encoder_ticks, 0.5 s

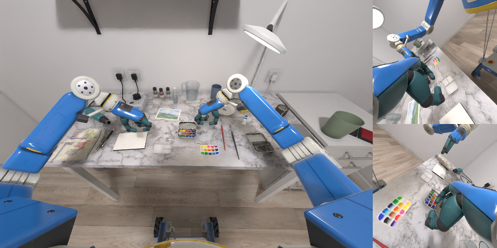R joints 50 38 -28 90 88 -91 -39, 551 -94 93, -10 -1 -100, 4 100 -2, 13, tips 18 27 106, 17 67 107, 7 44 74. L joints 33 55 -13 111 102 -90 -42, 471 186 137, 0 -9 -100, 0 100 -9, 13, tips 17 -27 107, 17 -67 108, 6 -44 74. Torso joints 475. Base. Head 0 45. Camera 135 0 518, 71 0 -71, 0 -100 0
2612,2481,1726,3077,3047,1016,1608,13,18,27,106,17,67,107,7,44,74,2427,2676,1903,3313,3205,1029,1565,13,17,-27,107,17,-67,108,6,-44,74,475,0,0,2048,2048,2559

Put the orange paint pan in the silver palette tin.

2603,2503,1742,3085,3064,1001,1600,13,18,27,106,17,67,107,7,44,73,2428,2676,1902,3313,3204,1029,1565,13,17,-27,107,17,-66,108,6,-44,74,475,0,0,2048,2049,2559
